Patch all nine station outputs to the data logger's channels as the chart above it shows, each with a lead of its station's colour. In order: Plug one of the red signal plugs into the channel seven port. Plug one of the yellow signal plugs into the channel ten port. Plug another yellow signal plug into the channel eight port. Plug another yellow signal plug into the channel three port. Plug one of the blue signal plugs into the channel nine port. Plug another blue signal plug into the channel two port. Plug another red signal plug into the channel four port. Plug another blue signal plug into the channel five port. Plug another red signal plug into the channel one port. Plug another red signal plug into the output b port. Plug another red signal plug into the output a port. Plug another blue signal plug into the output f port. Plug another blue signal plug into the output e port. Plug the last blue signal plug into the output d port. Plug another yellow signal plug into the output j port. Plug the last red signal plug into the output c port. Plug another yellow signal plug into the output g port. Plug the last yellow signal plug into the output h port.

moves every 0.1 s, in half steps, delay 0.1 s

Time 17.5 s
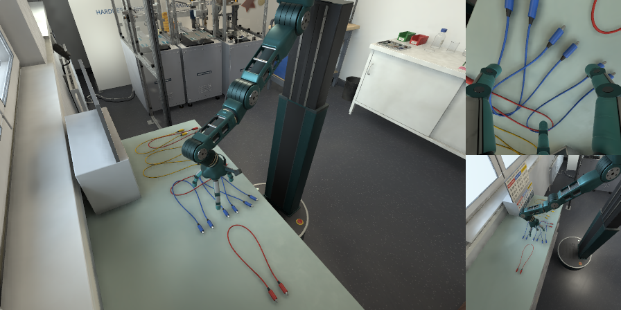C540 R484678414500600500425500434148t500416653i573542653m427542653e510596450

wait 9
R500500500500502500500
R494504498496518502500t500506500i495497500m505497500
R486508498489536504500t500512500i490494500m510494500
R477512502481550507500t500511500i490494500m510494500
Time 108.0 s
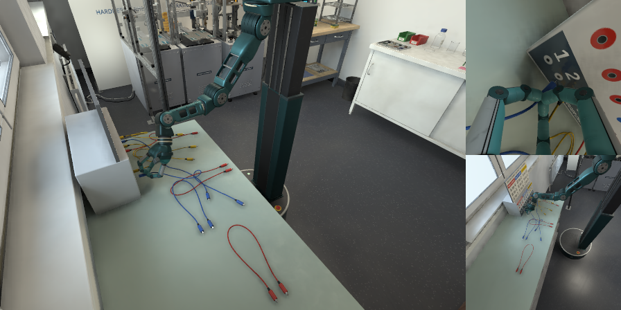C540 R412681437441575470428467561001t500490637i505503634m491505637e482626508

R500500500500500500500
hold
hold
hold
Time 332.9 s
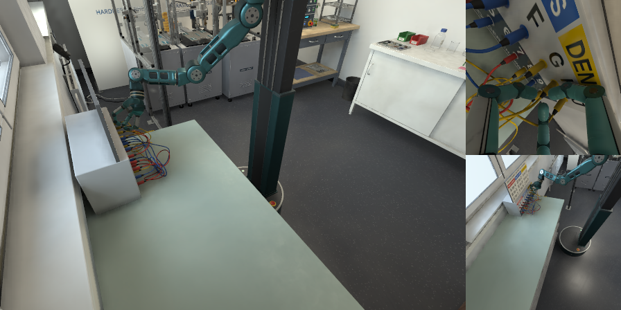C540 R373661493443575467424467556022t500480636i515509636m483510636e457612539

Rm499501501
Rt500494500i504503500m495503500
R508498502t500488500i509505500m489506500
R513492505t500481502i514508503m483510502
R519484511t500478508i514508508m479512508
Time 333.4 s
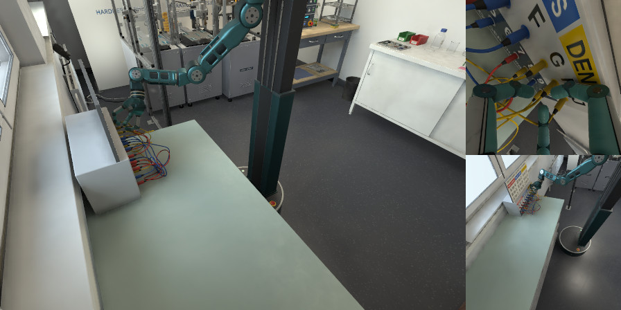C540 R374661494443575467424467556035t500473636i521512636m477513636e457613539

R525474512t500481509m482511509
R538470510m496502506
R554474502500498500500t500500503i502501502m505497502
R581484486500494500500t500508501m508495500
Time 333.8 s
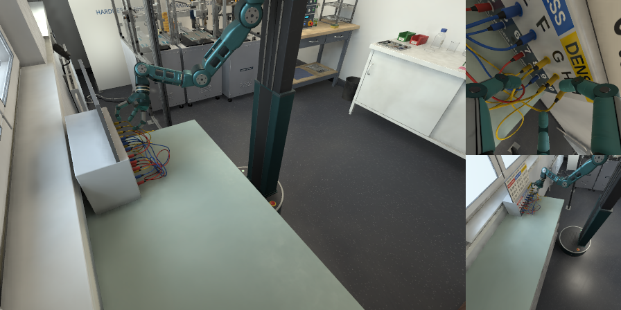C540 R381656496443575467424467556072t500451645i532519644m460523645e463618540

R602494470500492500500t500509499
R609506456501492498500
R611514449501494498500t500503499
R610520447500494500500
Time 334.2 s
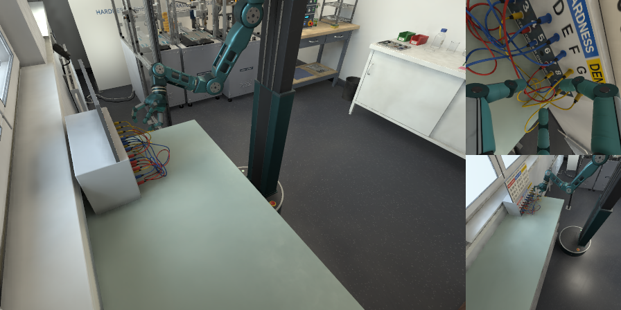C540 R404655488445575464421467551061t500461645i533519645m466519645e477627540

R607526447500494500500
R606530449501494498500
R608532450501492498500
R608532450501492498500
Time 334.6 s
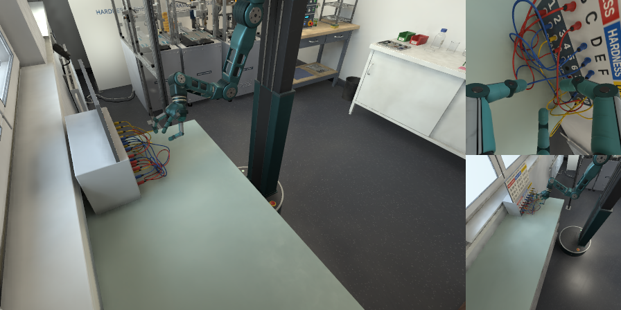C540 R427661477447576462419466548060t500462645i533519645m466519645e494634540

R605530451499492497500
R601528453499494497500
R595528457499494497500
R579524464501494498500
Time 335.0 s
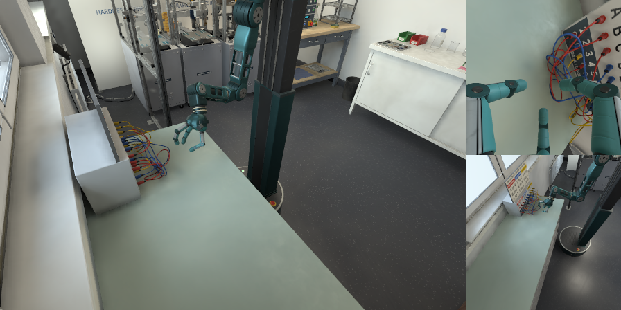C540 R451667466449577460416467544060t500462645i533519645m466519645e506637543

R563518473501494498500
R542512482498496499500
R524508490
R512504495
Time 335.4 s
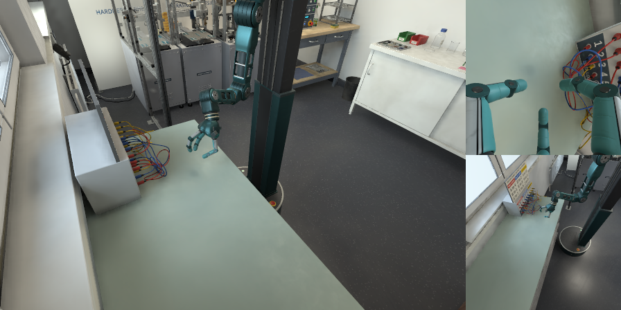C540 R463671461451577459415467541060t500462645i533519645m466519645e511638545

R503500499
hold
hold
hold
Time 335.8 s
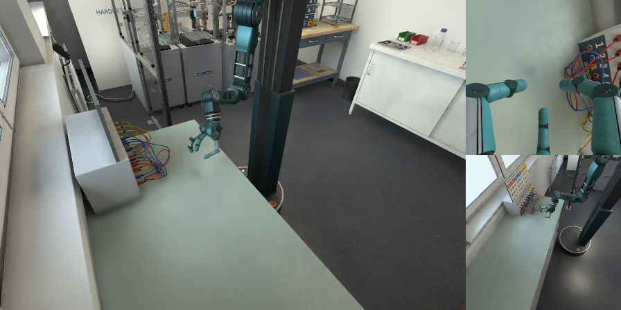C540 R464671461451577459415468541060t500462645i533519645m466519645e511638545

hold
hold
hold
hold
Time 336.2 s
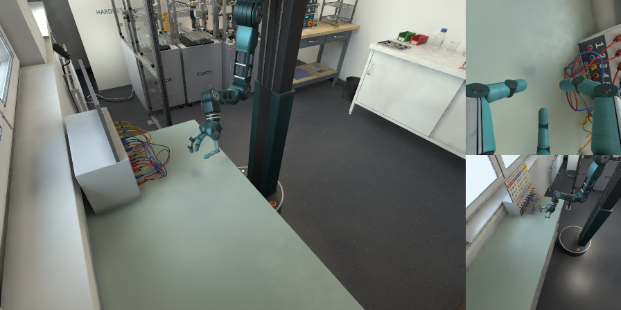C540 R464671461451577459415468541060t500462645i533519645m466519645e511638545

hold
hold
hold
hold
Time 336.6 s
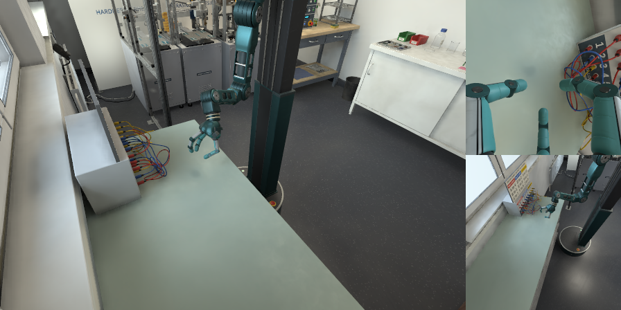C540 R464671461451577459415468541060t500462645i533519645m466519645e511638545

done
